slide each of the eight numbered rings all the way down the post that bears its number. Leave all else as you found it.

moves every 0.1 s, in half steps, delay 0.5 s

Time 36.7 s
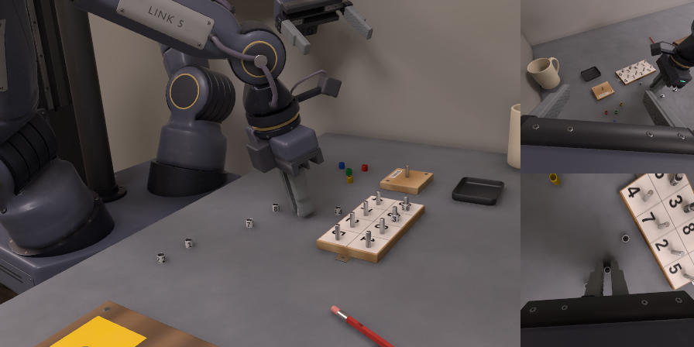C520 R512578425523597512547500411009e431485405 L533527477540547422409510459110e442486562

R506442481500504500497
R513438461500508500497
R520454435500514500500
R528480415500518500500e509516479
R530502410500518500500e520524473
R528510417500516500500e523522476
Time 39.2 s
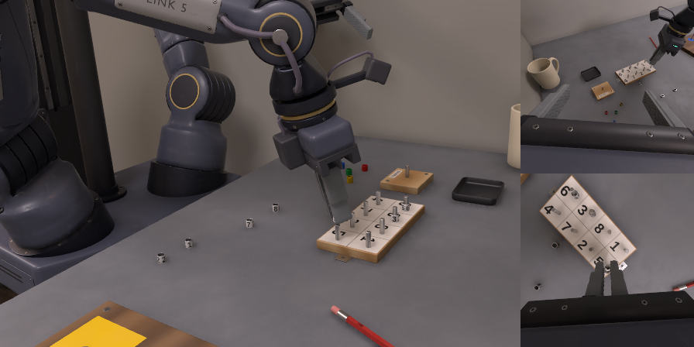C520 R521570399525596508529500404009e433489399 L533527477540547422409510459110e442486562

R498514501
R498508501
hold
hold
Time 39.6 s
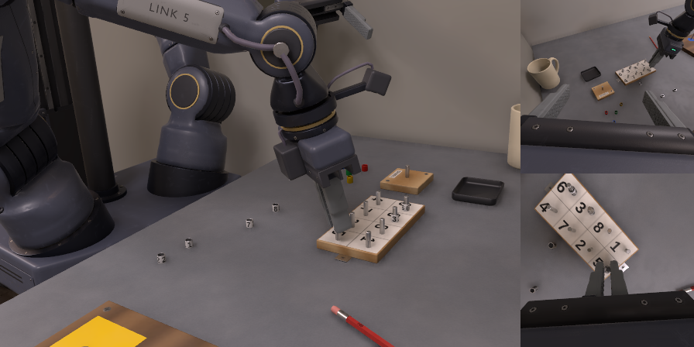C520 R521573399525596508529500404009e433489399 L533527477540547422409510459110e442486562

R498498501500500500513
hold
hold
hold
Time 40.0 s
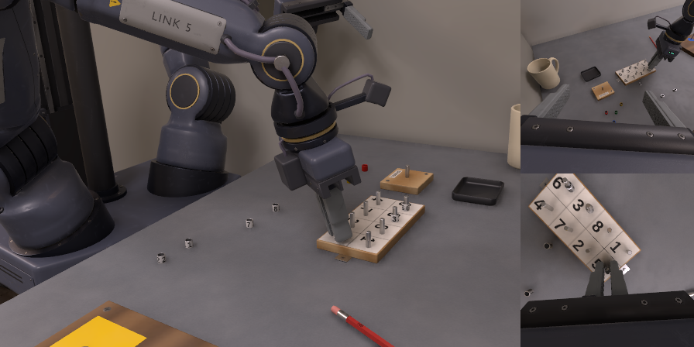C520 R521576399525596508529500404009e434490399 L533527477540547422409510459110e442486562

R498496501
R498480501
R494462500
R472452504500502500500
R446452510500506500500
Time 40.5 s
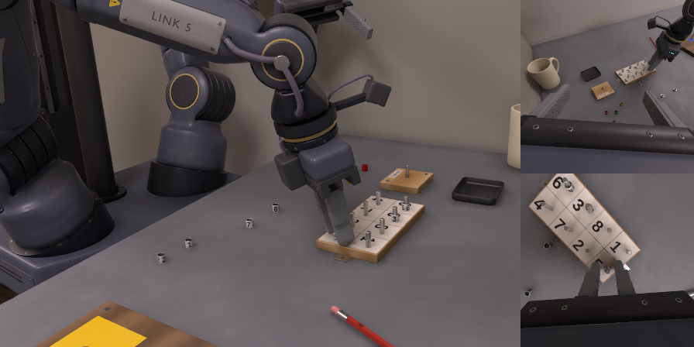C520 R521575399525597508529500404022e434490399 L533527477540547422409510459110e442486562

R421468512500508500500
R407488514500508500500
R399498515500508500500
R401498516501506502500
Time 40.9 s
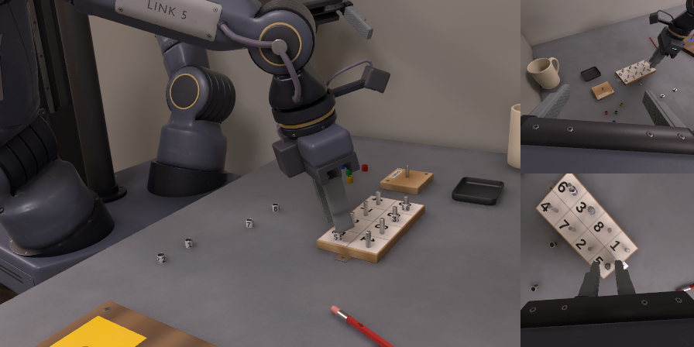C520 R519569399525597508528500404022e430487400 L533527477540547422409510459110e442486562

R403500515501506502500
R403504515500508500500
R413518513500508500500
R428532512501506502500
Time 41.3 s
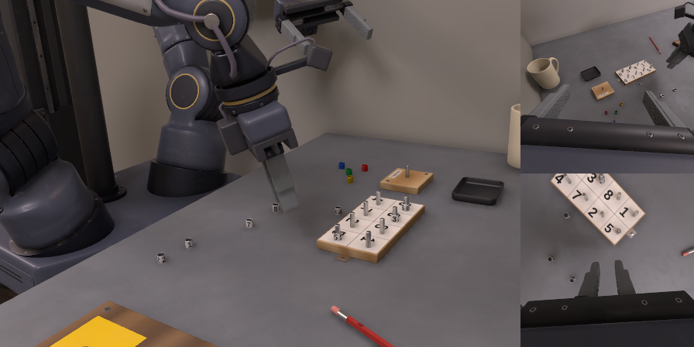C520 R501565402526596506523500403022e413479406 L533527477540547422409510460110e442486562

R457536505
R482534503
R496520501
hold
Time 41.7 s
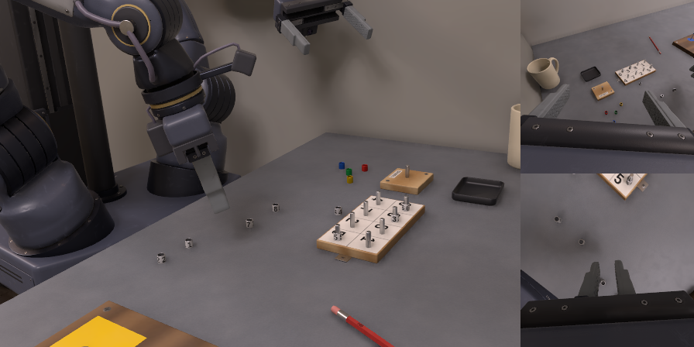C520 R480567405526596504517500401022e396476414 L532527477540547422409510460110e442486562

hold
hold
hold
R500500500
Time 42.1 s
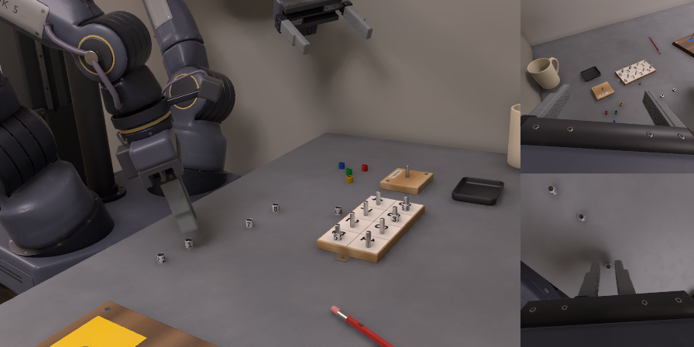C520 R475573405526597504516500401022e394476414 L533527477540547422409510459110e442486562

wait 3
R499512498
R499524498500500500495
R499524498
R500516500
R498508501
hold
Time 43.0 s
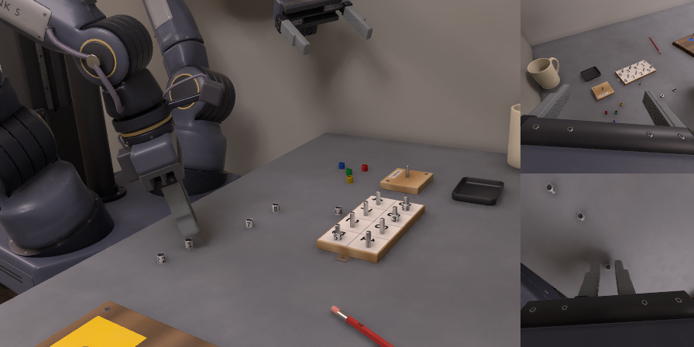C520 R475574405525597504516500401022e395476414 L533527477540547422409511459110e442486562

hold
R500500500499500498490
hold
hold
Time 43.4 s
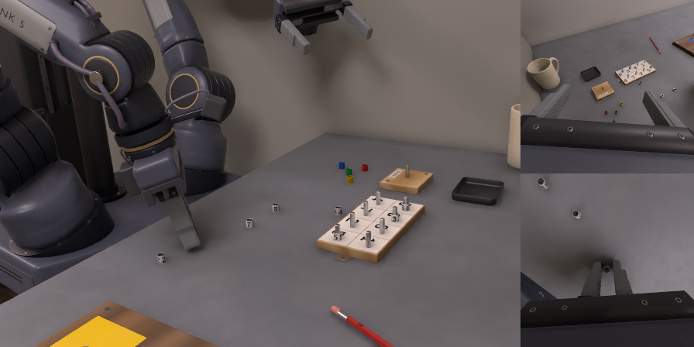C520 R475578405525597505516500401017e398476412 L533527477540547422409511459110e442486562

hold
R500496500500500500497
R500478500500500500497
R504456500500500500497
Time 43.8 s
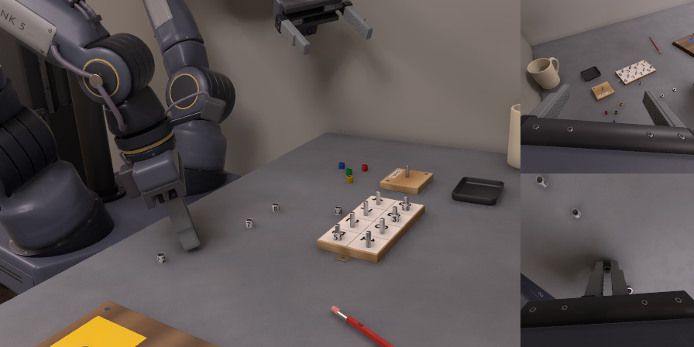C520 R475579405526597504516500401009e397476412 L533527477540547422409511459110e442486562

R524440495500498500497
R550438490
R579458483501496502500e551512466
R597484479500494500500e579520449
R608498474500494500500
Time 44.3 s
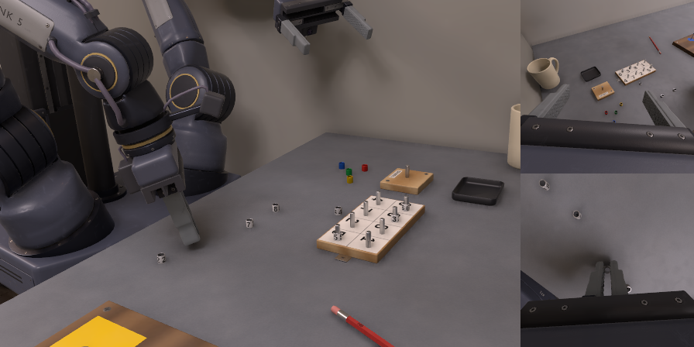C520 R476574405526596504516500401009e395476414 L533527477540547422409511459110e442486562

R609500476500494500500
R609500476500494500500
R607500477499492498500
R602504477499494498500
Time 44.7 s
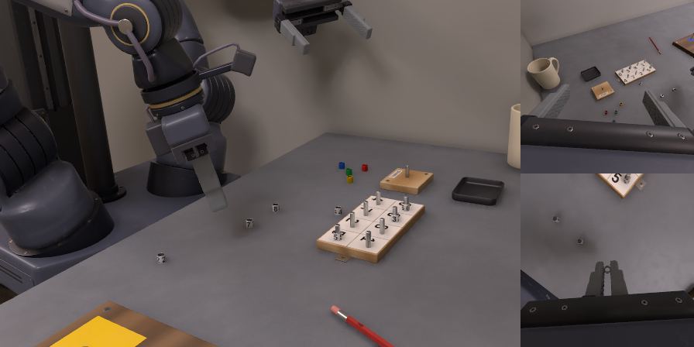C520 R491565401525597505519500402009e405478408 L533527478541547422409511459110e442486562

R592508478499494498500
R567516485
R537522490497498499500
R516514496
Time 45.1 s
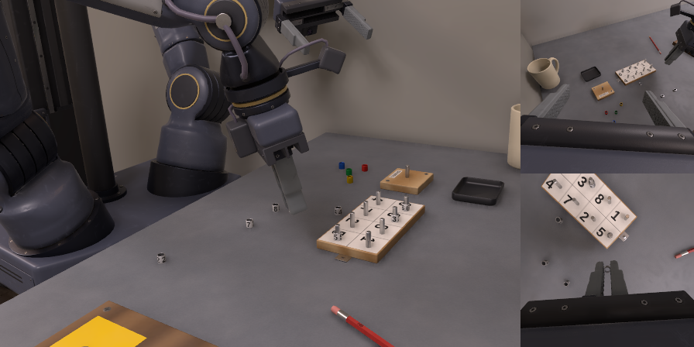C520 R514565396524597507524501403009e425485401 L533527477540547422409511459110e442486562

hold
hold
hold
hold
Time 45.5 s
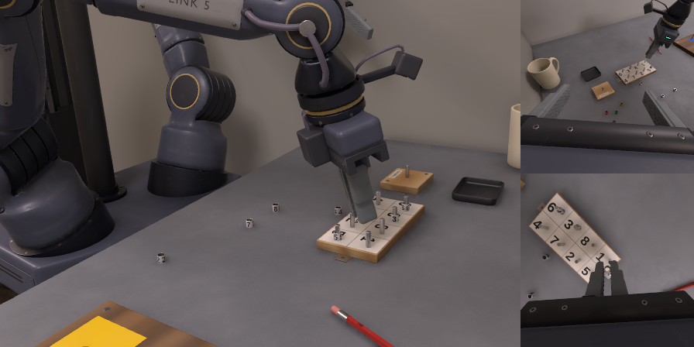C520 R529569393524597507527501404009e440493399 L533527477540547422409510459110e442486562

hold
R496498501
R496498500
hold
hold
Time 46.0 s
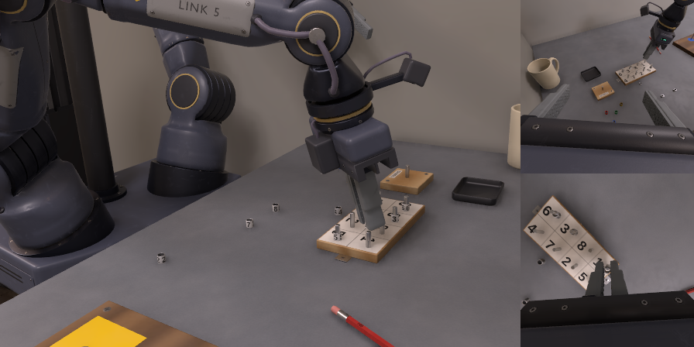C520 R530569393525597507527500404009e440493399 L533527477540547422409510459110e442486562

hold
R499502503
R498506501
R498510501
R498512501
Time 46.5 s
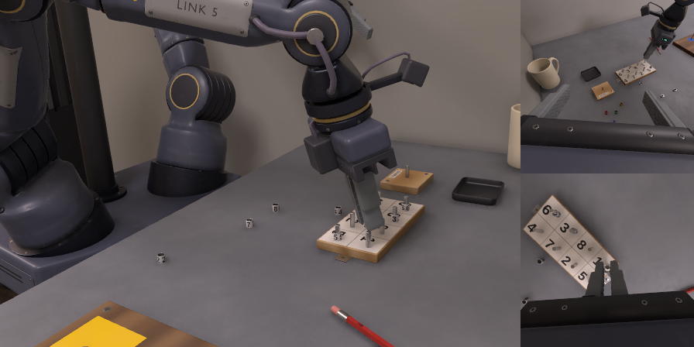C520 R530569392525597507527500404009e440493398 L533527477540547422409510459110e442486562

R498516501e501508491
R498518501
R498518501
R498514501
hold
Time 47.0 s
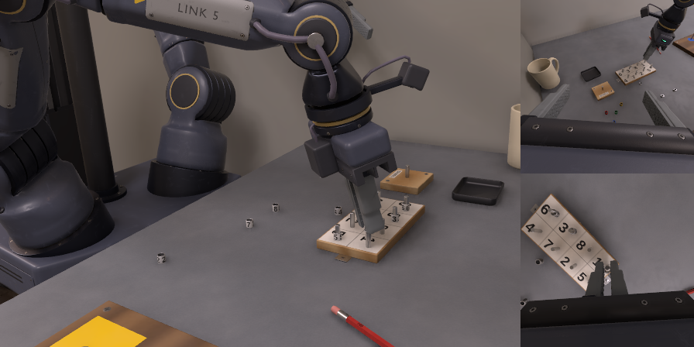C520 R530571393525597507527500404009e440493398 L533527477540547422409510459110e442486562

hold
hold
R498498501500500500513
hold
